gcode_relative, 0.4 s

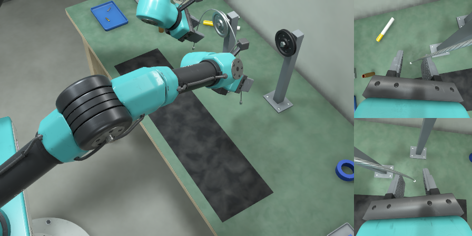R 821 -22 153, 74 13 -66, 36 -91 22, 44. L 777 216 154, 73 4 -69, -13 -97 -19, 44. Camera 376 -722 1064, 20 56 -80, 94 -34 0

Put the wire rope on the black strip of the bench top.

T1 G91 G1 X0.4 Y0.2 Z-0.2 A0.1 B0.4 C0.0 S0.0
T2 G91 G1 X0.0 Y-0.3 Z-0.2 A0.4 B-0.1 C0.0 S0.0
